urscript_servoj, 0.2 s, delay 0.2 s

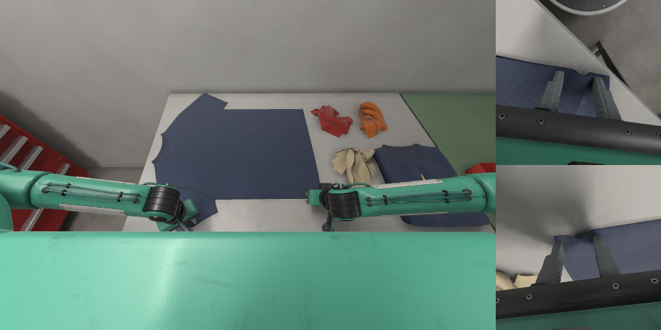R joints 66 61 -117 136 12 -71 98, 394 -251 817, 50 0 -86, -1 100 -1, 39. L joints 61 56 -109 140 46 -77 126, 280 209 814, 0 -1 -100, -55 84 -1, 38. Torso joints 679. Base. Head 0 58. Camera 122 0 1455, 53 0 -85, 0 -100 0
servoj([1.1487, 1.0630, -2.0363, 2.3808, 0.2140, -1.2305, 1.7083]) # right
rq_move(165) # right
servoj([1.0657, 0.9717, -1.8986, 2.4445, 0.7970, -1.3437, 2.1910]) # left
rq_move(166) # left
set_torso([0.679])
set_base([0.000, 0.000, 0.0000])
set_head([0.0010, 1.0113])

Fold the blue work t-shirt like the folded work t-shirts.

servoj([1.1405, 1.0450, -2.0305, 2.3771, 0.2111, -1.2403, 1.7185]) # right
rq_move(190) # right
servoj([1.0653, 0.9740, -1.8995, 2.4380, 0.8011, -1.3377, 2.1833]) # left
rq_move(189) # left
set_base([0.000, 0.000, 0.0001])
